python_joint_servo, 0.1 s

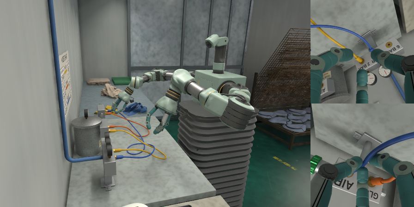R joints 86 65 -91 110 76 -72 -15, 586 -356 123, 61 0 -79, 0 100 0, 11, tips 0 -8 149, 16 10 149, -11 7 148. L joints 95 57 -75 129 -145 120 114, 481 272 235, 48 6 -88, 4 100 9, 31, tips 0 23 147, 21 -12 147, -21 -12 147. Torso joints 322. Base. Camera 729 1091 608, -28 -92 -29, -96 28 3
right.servo_j([1.501, 1.128, -1.595, 1.924, 1.329, -1.251, -0.270])
right.gripper.move(0.011)
right.move_thumb(0.000, -0.008, 0.149)
right.move_index(0.016, 0.010, 0.149)
right.move_middle(-0.011, 0.007, 0.148)
left.servo_j([1.651, 1.000, -1.302, 2.247, -2.534, 2.088, 1.986])
left.gripper.move(0.031)
left.move_thumb(0.000, 0.023, 0.147)
left.move_index(0.021, -0.012, 0.147)
left.move_middle(-0.021, -0.012, 0.147)
torso.move(0.322)
base.move(0.000, 0.000, 0.000)

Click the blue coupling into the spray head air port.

right.servo_j([1.500, 1.119, -1.594, 1.909, 1.329, -1.246, -0.278])
right.gripper.move(0.000)
right.move_thumb(0.000, 0.007, 0.139)
right.move_index(-0.003, -0.002, 0.137)
right.move_middle(0.007, -0.004, 0.136)
left.servo_j([1.650, 0.998, -1.303, 2.243, -2.534, 2.087, 1.985])
left.gripper.move(0.032)
left.move_thumb(0.000, 0.024, 0.147)
